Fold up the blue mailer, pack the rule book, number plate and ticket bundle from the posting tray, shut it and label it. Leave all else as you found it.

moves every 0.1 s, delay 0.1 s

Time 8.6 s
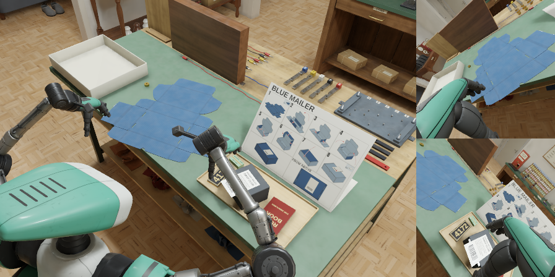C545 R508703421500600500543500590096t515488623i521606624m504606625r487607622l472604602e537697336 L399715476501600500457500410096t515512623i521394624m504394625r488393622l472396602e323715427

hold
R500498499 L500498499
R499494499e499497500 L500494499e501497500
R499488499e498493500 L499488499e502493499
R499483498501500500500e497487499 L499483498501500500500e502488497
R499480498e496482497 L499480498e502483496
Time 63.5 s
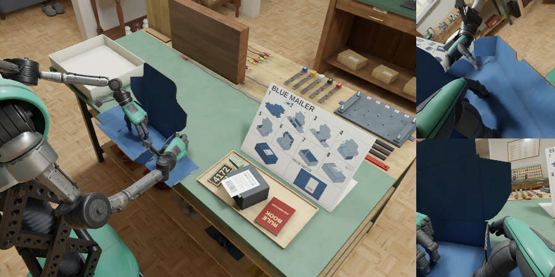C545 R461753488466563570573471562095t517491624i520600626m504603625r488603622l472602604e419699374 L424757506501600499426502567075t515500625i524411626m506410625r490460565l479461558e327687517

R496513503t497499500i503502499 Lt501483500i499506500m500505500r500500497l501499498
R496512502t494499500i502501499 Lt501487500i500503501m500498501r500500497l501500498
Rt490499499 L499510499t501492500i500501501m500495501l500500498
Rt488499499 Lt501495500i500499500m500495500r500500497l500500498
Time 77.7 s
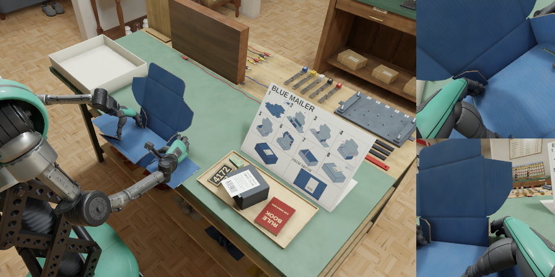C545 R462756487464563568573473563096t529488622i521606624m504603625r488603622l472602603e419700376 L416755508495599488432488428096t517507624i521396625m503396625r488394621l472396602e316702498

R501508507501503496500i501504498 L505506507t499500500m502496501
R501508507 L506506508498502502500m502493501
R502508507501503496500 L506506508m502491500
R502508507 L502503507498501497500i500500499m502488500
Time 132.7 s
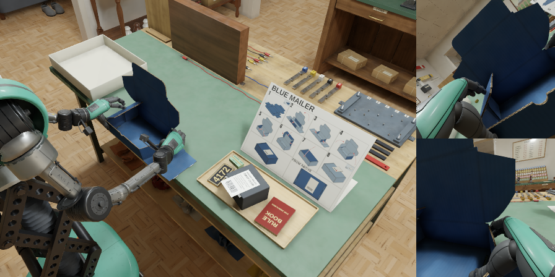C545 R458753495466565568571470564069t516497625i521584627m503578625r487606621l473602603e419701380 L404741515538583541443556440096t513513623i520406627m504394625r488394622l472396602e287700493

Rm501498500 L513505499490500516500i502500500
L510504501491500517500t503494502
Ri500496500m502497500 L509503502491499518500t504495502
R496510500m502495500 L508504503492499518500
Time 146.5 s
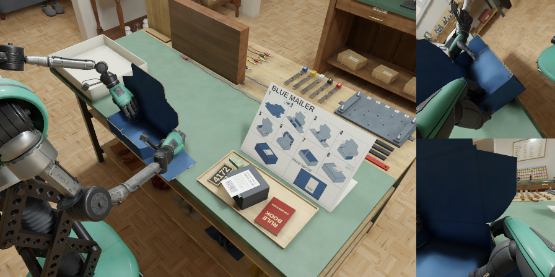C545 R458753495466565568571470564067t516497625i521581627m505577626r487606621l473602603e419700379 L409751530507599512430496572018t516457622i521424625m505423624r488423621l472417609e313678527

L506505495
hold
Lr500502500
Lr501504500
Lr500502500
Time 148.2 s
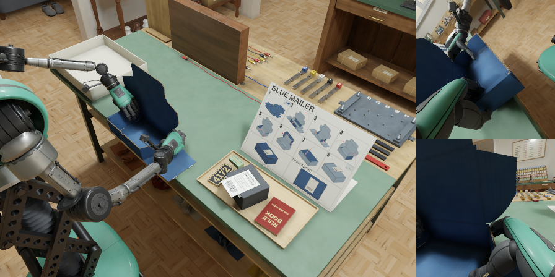C545 R458753495466565568571470564067t517497625i521582627m505577626r487606621l473602603e419700380 L409753530509599511431498572022t516457622i521420625m504419624r487420621l472417609e313679526

L500507500t502485493i500508499m500501500
L500507501500500500500t504474486i500515498m500505499
L499507501499501499500t505470482i500518497m500507498r500501500
L498506502498501499500t505469483i499520497m500507499r500506499l500501500
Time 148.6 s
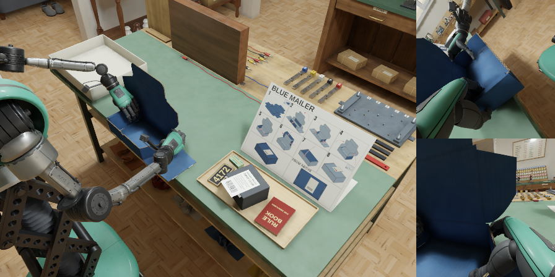C545 R458753495466565568571470564067t517497625i521582627m505577626r487606621l473602603e419700380 L409753530509599511431499572021t516456622i521420625m504419625r487421621l472417609e313679526

L498506502497501499500t505470483
L499505501497500499500m500507499r500505500l500501500
L499505501498500498500t505473484i500521497
L499505501498500498500
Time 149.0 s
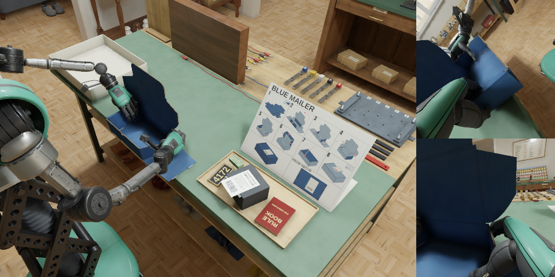C545 R458753495466565568571470564067t517497625i521582627m505577626r487606621l473602603e419700380 L408754531512599507431504573017t515453621i520421625m504420625r487422621l473418609e312680526

L499504501498501499500r500501500
L500504501498501499500
L500503501498501499500t505473484i500520495m500507498r501507499l500502500
L500503500
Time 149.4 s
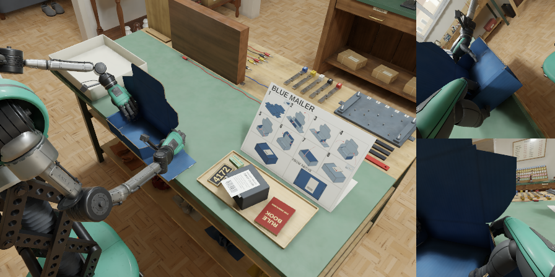C545 R458753495466565568571470564067t517497625i521581627m505577626r487606621l473602603e419700379 L408754531516599504432508573013t516450620i521422625m504422625r487422622l473418609e312681525

hold
Lt505475485m500506499l500502500
Li499515497r499500500l500503500
L502502498501500499500t505479488i499512498m500502500
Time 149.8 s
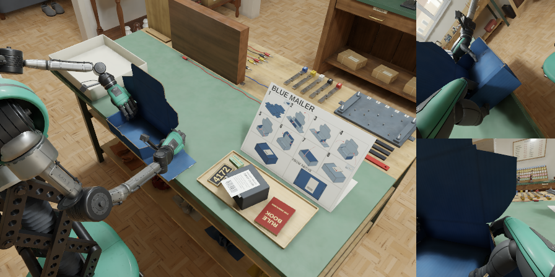C545 R458753495466565568571470564067t516497625i521581627m505577626r487606621l473602603e419700379 L407754532516599504432508573004t516447619i521428624m504427623r488427621l473421609e311681525

L502503497505500495500t504485493i500509499m500500501e490499501
L502503497510500490500t503489495i500506499m500499500r500501500
L502504497514500488500t502492497i500505499m500498500
L502505497515500487500t502494497i500504499m500498500r501500500
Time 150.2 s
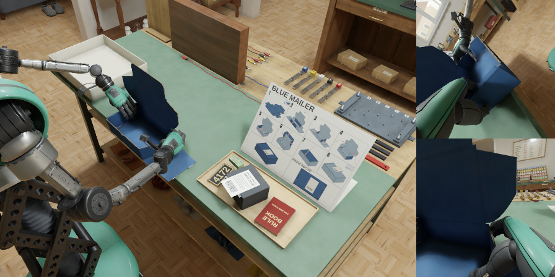C545 R458753495466565568571470564067t516497625i521581627m505577626r487606621l473602603e419700379 L407754532525596513433508574005t516447620i521428625m504426624r487427621l473423609e307681525

L502506498514500486500t502495498i500502500m500498501r501499500
L502506498514500486500t501495498i500501500m500498501
L502505499513500487500t501495498
L502505499511500489500t501493499i500503500m500501500r500501500l500502500
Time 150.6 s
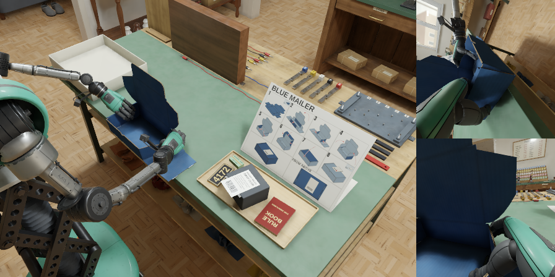C545 R458753495466565568571470564067t517497625i521581627m505577626r487606621l473602603e419701379 L408755532542585531434506575009t517450621i521428625m504424625r488426621l473423609e298682523

L503505500508500492500t501493498i500502500
L502506500505501495500
Lt498492497
L501508499r500501500
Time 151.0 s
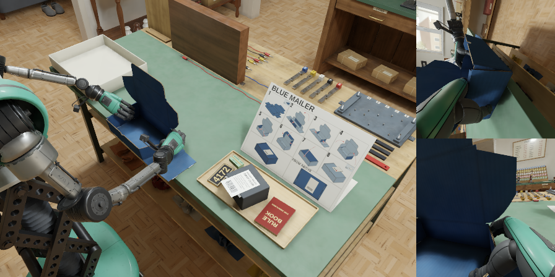C545 R458753495466565568571470564067t517497625i521581627m505577626r487606621l473602603e419701380 L409754532550578538434506575009t519450623i521429625m504425625r488427621l473425609e295683521

Li500501500
hold
Lt497492496
L501509499r500501500
L501511499
Lt498492497
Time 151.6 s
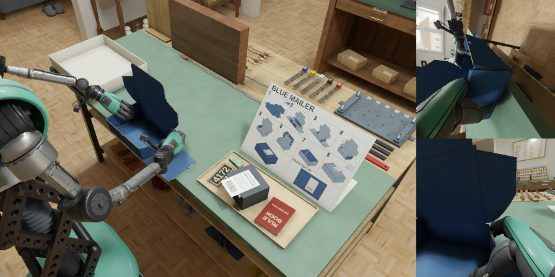C545 R458753495466565568571470564067t517497625i521581627m505577626r487606621l473602603e419701380 L408754532550578537434507575009t518451623i521429625m504425625r488428621l473425609e295683521

hold
Rm499499499
Rm498499498
Rm498498497
Rm499496497 L501512500
Rm500494498 L501513500
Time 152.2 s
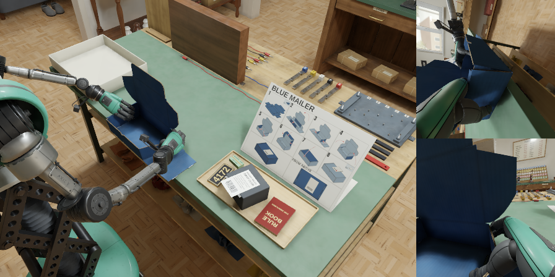C545 R457753495466565568571470564067t516498625i521582627m503578625r487606621l473602603e419700379 L408754532550579537434507575009t518451623i521429625m504425625r488429621l473425609e295683521

Rm502492499
hold
L501513500
Rm500499501
Rm500498501
Rm501496501 L501514500
Rm501493500 L501515500
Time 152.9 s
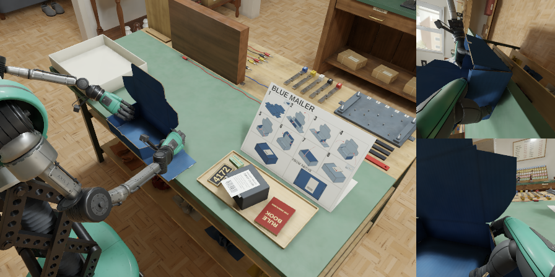C545 R457753495466565568571470564067t516498625i521583627m504579626r487606621l473602603e419700380 L409755532550579536434507575009t517451623i521429625m504425625r488429621l473425609e295683521

Rm501492499
Rm501490498
Rm501490497 L501515500
L501515500505501498500
hold
Rm499499499
L501514500t500488494i500503499
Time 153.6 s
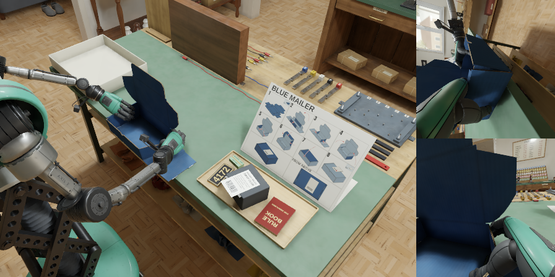C545 R458753495466565568571470564067t516498625i521582627m504578626r487606621l473602603e419701380 L409755532550579537434507575009t517451623i521429625m504425625r488429621l473425609e295683521

Rm499498498 L500510501t501476487i499510498m500505499r500501500
Rm499495497 L499505502t503467480i499515496m500508498r500502500
Rm500493497 L499504502t503468480
Rm501492498 Lt503467480i500516495m500505498r500505499l500502500
Rm502491499 Li500517495
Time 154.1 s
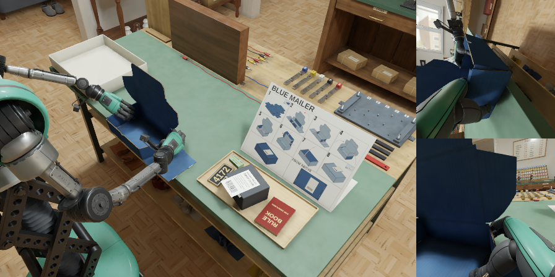C545 R458753495465565568571470564067t516498625i521582627m503578624r487606621l473602603e419700379 L408754532549579537434506575004t518448622i521430625m504429624r488429621l473425609e295683521

Lm500505499
Lr500505499
Rm500499500 L499505501
Rm499499501
Rm499498501
Rm499496500
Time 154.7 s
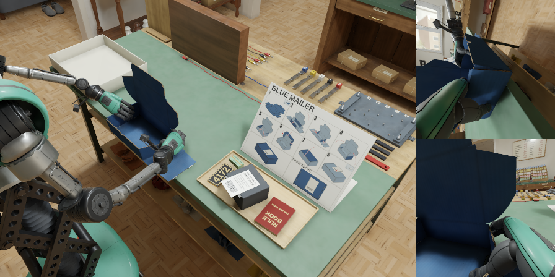C545 R458753495466565568571470564067t516498625i521582627m503578626r487606621l473602603e419700379 L408754532549578538433505574004t518448623i522430625m504429624r488429622l473427609e295682521

Rm500494499
Rm501493498
L499507501
L499509501
Rm501499499 L499510501
Rm501498498 L499512502
Rm501497498
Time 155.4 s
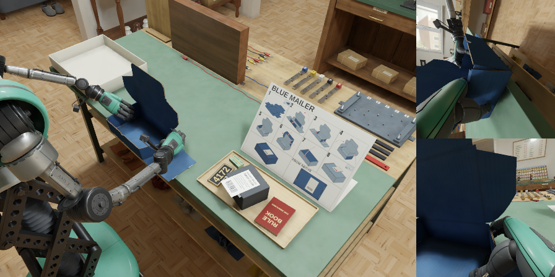C545 R458753495466565568571470564067t516498625i521582627m504578626r487606621l473602603e419700380 L408754532549578538433506574004t518448623i522430625m504429624r488429622l473427609e295683521

R496510501m501495498
Rm501493498
Rm500491498
R497509501t486500498i500497500m500492499
R502504499t495500500i500499500m500498500l500501500
R508498496t500499500i500501500m500501500r500501500e500499496
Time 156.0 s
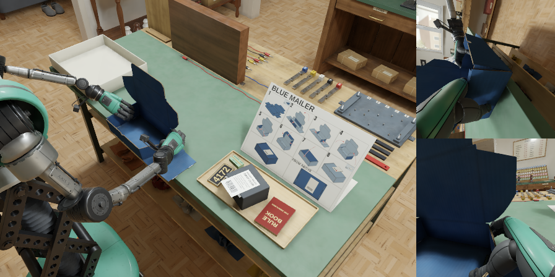C545 R458753495465565568570470564067t517498625i521582627m504578625r487606621l473602603e419700380 L408754532549579538433506574004t518448623i522430625m504429624r488429622l473427609e295683521

R516491491t499499500i500502500m500502500r500502500
R521485485t499497500i500503501m500503500r500503500l500502499
R524486479t499496500i500505501m500506500r500503499l500502499 L499512501
R527488474t499492499i500511500m500513500r500506496l500505496
